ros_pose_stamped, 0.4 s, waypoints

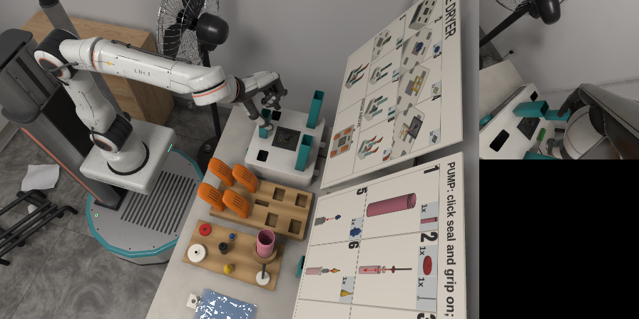R 613 120 202, 56 -1 -83, 2 100 0, 35, tips 22 27 177, 22 105 178, 9 62 104, -14 57 91, -31 56 81. Base. Camera 731 -470 979, -19 46 -87, 95 30 -4
pose: {position: {x: 0.6126, y: 0.1196, z: 0.2019}, orientation: {x: 0.011, y: 0.957, z: -0.004, w: 0.291}}
gripper: {position: 0.0353}
thumb: {thumb_x: 0.0216, thumb_y: 0.0272, thumb_z: 0.1765}
index: {index_x: 0.0216, index_y: 0.1054, index_z: 0.1780}
middle: {middle_x: 0.0088, middle_y: 0.0621, middle_z: 0.1044}
ring: {ring_x: -0.0141, ring_y: 0.0574, ring_z: 0.0906}
little: {little_x: -0.0308, little_y: 0.0561, little_z: 0.0810}
base: {forward: 0.0000, left: 0.0000, turn_left: 0.000}

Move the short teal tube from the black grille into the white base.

pose: {position: {x: 0.5766, y: 0.1501, z: 0.1719}, orientation: {x: 0.012, y: 0.960, z: -0.001, w: 0.279}}
gripper: {position: 0.0355}
index: {index_x: 0.0215, index_y: 0.1051, index_z: 0.1780}
middle: {middle_x: 0.0083, middle_y: 0.0619, middle_z: 0.1050}
ring: {ring_x: -0.0141, ring_y: 0.0574, ring_z: 0.0930}
little: {little_x: -0.0304, little_y: 0.0560, little_z: 0.0846}
base: {forward: -0.0005, left: 0.0000, turn_left: 0.000}
